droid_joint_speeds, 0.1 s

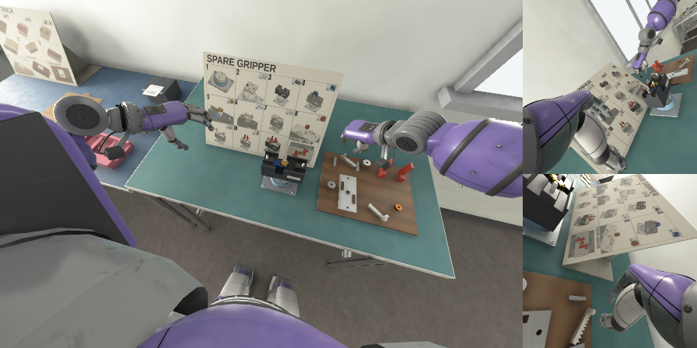R joints 81 52 -95 97 55 -32 -1, 518 -177 928, 26 -18 -95, 56 83 0, 12, tips 15 27 124, 15 64 125, 6 44 73, -10 40 65. L joints -12 47 25 126 83 -58 -32, 355 274 1027, 26 -23 -94, -71 61 -35, 74, tips 15 -2 125, 21 -91 126, 4 -92 125, -13 -92 122. Torso joints 524. Base. Head 15 61. Camera 86 17 1402, 47 13 -88, 26 -97 0

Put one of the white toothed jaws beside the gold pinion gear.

[0.00, -0.01, 0.00, -0.01, 0.01, 0.00, -0.01, 0.90, -0.002, -0.048, 0.025, -0.002, 0.062, 0.015, 0.000, 0.003, 0.046, 0.000, 0.000, 0.046, 0.01, 0.00, -0.01, -0.01, 0.00, 0.00, 0.00, 0.23, 0.000, 0.000, 0.000, 0.000, 0.000, 0.000, 0.000, 0.000, 0.000, 0.000, 0.000, 0.000, 0.000, 0.000, 0.000, 0.00, 0.00, 0.00]
